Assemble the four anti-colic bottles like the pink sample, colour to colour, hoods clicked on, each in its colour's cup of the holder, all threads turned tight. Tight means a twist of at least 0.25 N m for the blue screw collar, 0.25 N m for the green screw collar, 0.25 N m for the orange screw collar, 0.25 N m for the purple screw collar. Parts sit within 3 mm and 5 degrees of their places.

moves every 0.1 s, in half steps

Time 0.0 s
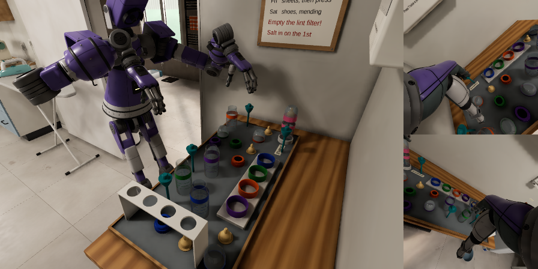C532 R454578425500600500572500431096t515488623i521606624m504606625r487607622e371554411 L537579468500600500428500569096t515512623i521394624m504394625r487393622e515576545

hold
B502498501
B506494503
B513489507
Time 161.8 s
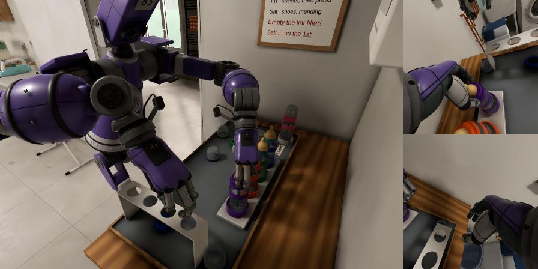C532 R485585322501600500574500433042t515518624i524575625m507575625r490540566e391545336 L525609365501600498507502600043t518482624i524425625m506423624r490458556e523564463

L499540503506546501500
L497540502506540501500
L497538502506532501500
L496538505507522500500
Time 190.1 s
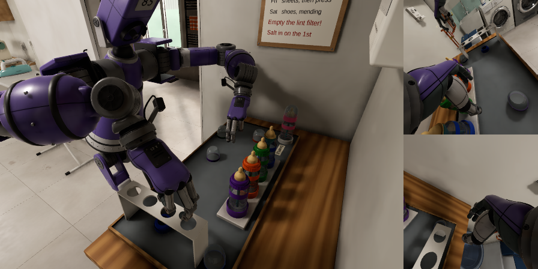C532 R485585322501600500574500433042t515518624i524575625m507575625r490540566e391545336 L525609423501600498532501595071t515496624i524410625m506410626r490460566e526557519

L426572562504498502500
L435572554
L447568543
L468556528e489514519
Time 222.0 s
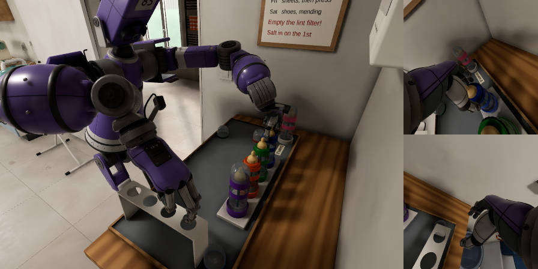C532 R485584322500600500574500433064t515507624i524586625m506586626r490540566e391536338 L562609422499600500447500415056t515489625i524418625m506418625r490460566e525547470

L499498498500434500500t500496500m500502500
L500498500500458500500t500499500i500502500
Lt500496500i500505500m500505500
L500500500500496500500t500496500i500505500
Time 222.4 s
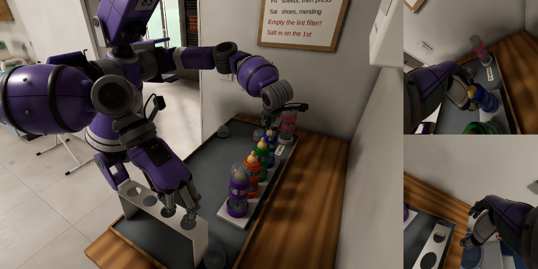C532 R485584322500600501574500433064t515507624i524586625m506586626r490540566e391536338 L562608421500600500478500402050t515486625i524421625m506420625r490460566e522548461

Li500505500m500505500
Li500502500m500501500
Lt501488498i499505499m500505498r500500498
Lt501480496i499508498m500509497r500500497
Lt501478495i499510498m500510497
Lt501478495i499512498m500512497r500500497
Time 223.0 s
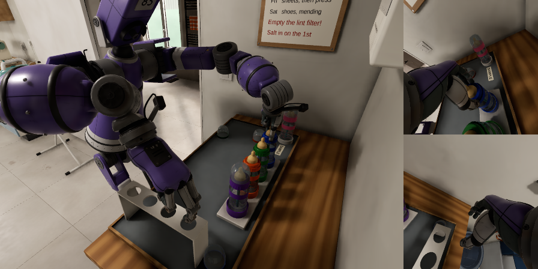C532 R485584322500600501574500433064t515507624i524586625m506586626r490540566e391536338 L562608421500600500478500402044t516483624i524425625m506423625r490460563e522548461

Lr500500497
Lm500513497
Lr500500497
hold
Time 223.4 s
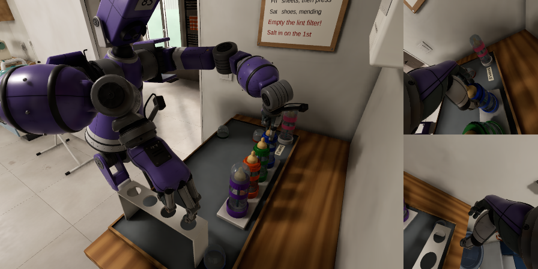C532 R485584322500600501574500433064t515507624i524586625m506586626r490540566e391536338 L562608421500600500478500403043t516483624i524425625m506423625r490460560e522548461

L500504500500512500500t502469492i498516497m500517495r500499497
L500510500500540500500t503462488i498519496m500521494
L500514500500570500500t503461487i498520495m500521493r500499498
L500520500498592501500t503460486m500522493r500499498
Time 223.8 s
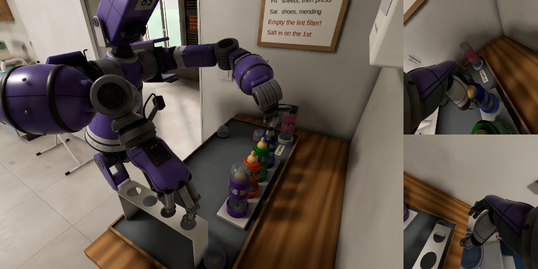C532 R485584322500600501574500433064t515507624i524586625m506586626r490540566e391536338 L562609421501600501446501416043t516483624i525426625m506423625r490459557e524546467

L500524500498606501500i497520495
L498528501498610504500
L498530501499612506500
L499532503500612504500
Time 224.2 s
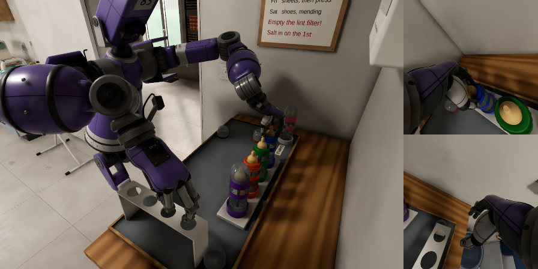C532 R485584322500600501574500433064t515507624i524586625m506586626r490540566e391536338 L562609421502600500403502477043t514483624i524427625m506424624r490458556e528542485

L499532503500612504500
L498532504502612506500
L498534504502614506500
L499534506502612506500
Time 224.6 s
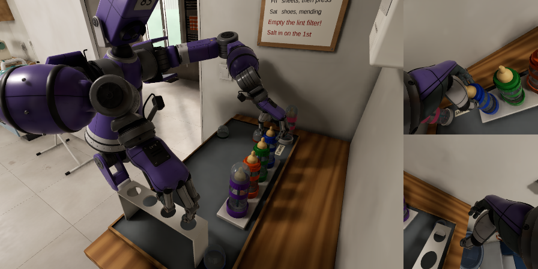C532 R485584322500600501574500433064t515507624i524586625m506586626r490540566e391536338 L562609421501600500415501553043t514483624i524427625m506424624r490458556e528544505

L499534506502600503500
L500536504502574503500
L500536504503554505500
L502536506503546505500
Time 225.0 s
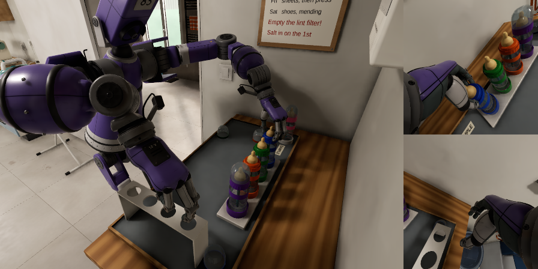C532 R484584322500600501574500433064t515507624i524586625m506586626r490540566e391536338 L561609421501600499451502587043t514484624i524427625m506424624r490458556e527547512

L502538506504546502500
L502538506504544502500
L502538506505544504500
L502538503507544503500
